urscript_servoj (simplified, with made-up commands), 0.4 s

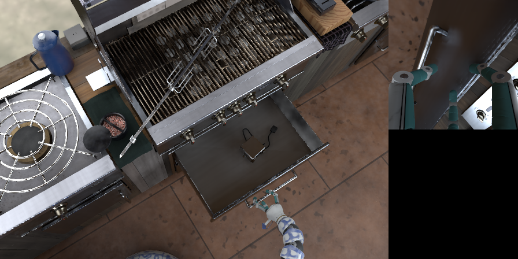R joints 30 7 20 19 92 -30 -77, 668 -466 511, 60 56 -57, 42 38 82, 70, tips 0 -43 147, 37 22 146, -37 21 147. Torso joints 316. Camera 335 -166 2313, 32 7 -94, 23 -97 1
servoj([0.5173, 0.1204, 0.3479, 0.3292, 1.6086, -0.5169, -1.3482])
rq_move(130)
set_thumb([0.000, -0.043, 0.147])
set_index([0.037, 0.022, 0.146])
set_middle([-0.037, 0.021, 0.147])
set_torso([0.316])

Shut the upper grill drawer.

servoj([0.4065, 0.1276, 0.3150, 0.3209, 1.5120, -0.4958, -1.3179])
rq_move(129)
set_index([0.037, 0.021, 0.147])
set_middle([-0.037, 0.022, 0.147])
